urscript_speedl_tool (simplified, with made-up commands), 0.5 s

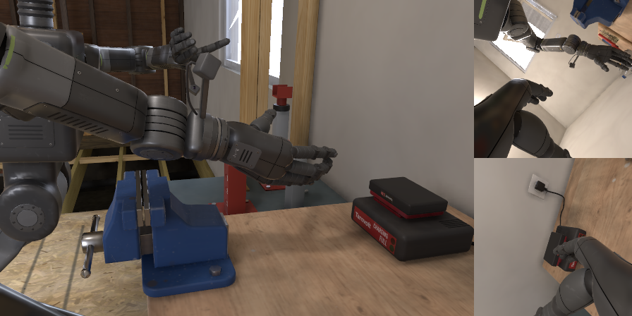R 99 157 581, 60 0 80, 72 43 -55, 96, tips 15 -12 123, 21 106 124, 4 106 125, -13 107 122, -28 104 102. L -62 37 904, 76 -31 -57, 58 -9 81, 96, tips 15 12 123, 21 -106 124, 4 -106 125, -13 -107 122, -28 -104 102. Base. Camera 501, 1 32 95, 100 -2 0

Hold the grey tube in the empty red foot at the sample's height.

right: speedl(in_tool([0.000, -0.001, -0.001, 0.00, 0.00, 0.00]), a=5)
right: rq_move(0)
right: set_thumb([0.000, 0.000, 0.000])
right: set_index([0.000, 0.000, 0.000])
right: set_middle([0.000, 0.000, 0.000])
right: set_ring([0.000, 0.000, 0.000])
right: set_little([0.000, 0.000, 0.000])
left: speedl(in_tool([0.039, -0.049, -0.087, 0.41, -0.21, 0.47]), a=5)
left: rq_move(0)
left: set_thumb([0.000, 0.000, 0.000])
left: set_index([0.000, 0.000, 0.000])
left: set_middle([0.000, 0.000, 0.000])
left: set_ring([0.000, 0.000, 0.000])
left: set_little([0.000, 0.000, 0.000])
set_base([0.000, 0.000, 0.000])
